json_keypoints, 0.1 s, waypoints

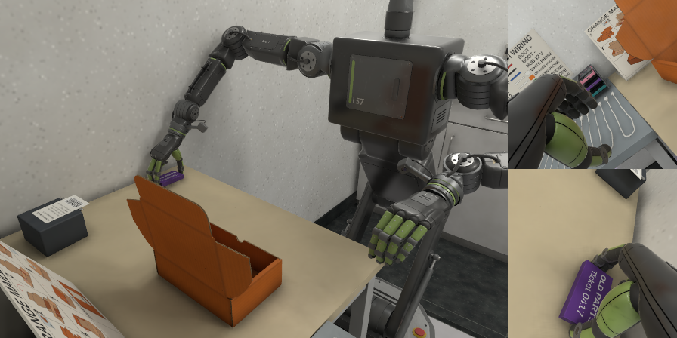R 388 -538 814, 1 0 -100, 100 -3 1, 80, tips 15 1 124, 24 96 126, 6 96 125, -10 42 57, -22 41 51. L 458 223 941, 52 -10 -85, -83 16 -53, 52, tips 15 -14 124, 21 -80 125, 4 -81 125, -12 -81 122, -27 -83 109. Base. Camera 1034 438 1402, -66 -61 -44, -67 74 -2
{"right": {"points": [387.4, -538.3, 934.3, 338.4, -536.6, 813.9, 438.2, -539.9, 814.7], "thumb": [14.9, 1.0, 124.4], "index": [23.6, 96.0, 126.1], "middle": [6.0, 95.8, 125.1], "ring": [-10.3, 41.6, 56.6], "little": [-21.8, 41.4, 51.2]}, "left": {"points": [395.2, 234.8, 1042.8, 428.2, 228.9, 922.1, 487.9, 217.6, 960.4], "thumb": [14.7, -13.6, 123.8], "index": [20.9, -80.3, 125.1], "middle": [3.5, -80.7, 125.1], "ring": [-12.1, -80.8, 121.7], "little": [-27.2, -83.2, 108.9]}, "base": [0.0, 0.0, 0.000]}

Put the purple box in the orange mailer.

{"right": {"points": [387.6, -539.4, 957.7, 346.1, -537.3, 837.3, 431.3, -540.9, 838.2], "thumb": [15.7, 17.2, 124.6], "index": [23.5, 90.0, 127.0], "middle": [5.9, 87.5, 125.1], "ring": [-10.1, 43.5, 55.7], "little": [-21.3, 41.2, 51.5]}, "left": {"points": [395.8, 235.6, 1042.7, 428.6, 228.5, 922.0, 488.3, 217.2, 960.3], "thumb": [14.8, -14.1, 123.9], "index": [21.2, -79.6, 125.1], "middle": [3.6, -80.8, 125.0], "ring": [-12.1, -80.6, 121.7], "little": [-27.3, -83.2, 108.9]}, "base": [0.0, 0.1, 0.000]}
